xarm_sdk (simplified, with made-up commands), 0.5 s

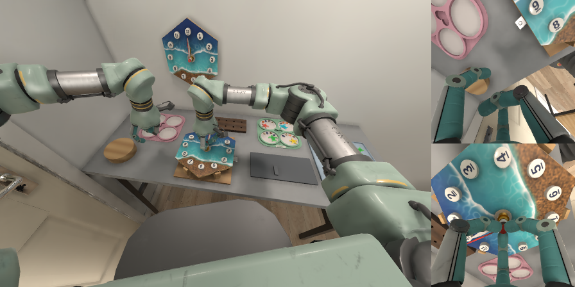R 503 -32 89, 0 0 -100, -18 98 0, 7, tips 0 -11 132, 10 5 132, -11 6 132. L 519 177 151, 10 16 -98, -49 -85 -19, 46, tips 0 -28 102, 28 -16 147, -28 -16 147. Base. Camera 104 -11 555, 64 -10 -76, -15 -99 0
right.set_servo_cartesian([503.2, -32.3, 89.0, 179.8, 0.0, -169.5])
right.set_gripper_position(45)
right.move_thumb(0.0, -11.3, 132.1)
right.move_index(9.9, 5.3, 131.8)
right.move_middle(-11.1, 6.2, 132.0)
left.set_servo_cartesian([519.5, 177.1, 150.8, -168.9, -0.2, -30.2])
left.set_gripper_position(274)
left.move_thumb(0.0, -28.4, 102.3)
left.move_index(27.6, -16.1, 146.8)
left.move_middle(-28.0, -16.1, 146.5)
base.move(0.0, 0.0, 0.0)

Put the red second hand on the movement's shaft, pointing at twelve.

right.set_servo_cartesian([501.5, -31.5, 84.2, 179.8, -0.1, -169.9])
right.set_gripper_position(0)
right.move_thumb(0.0, -8.8, 130.0)
right.move_index(5.6, 2.9, 129.0)
right.move_middle(-6.1, 2.2, 129.0)
left.set_servo_cartesian([519.5, 177.2, 150.7, -168.8, -0.2, -30.2])
left.move_thumb(0.0, -28.3, 101.8)
left.move_index(27.5, -16.5, 146.7)
left.move_middle(-27.9, -16.9, 146.8)
base.move(0.0, -0.1, 0.0)
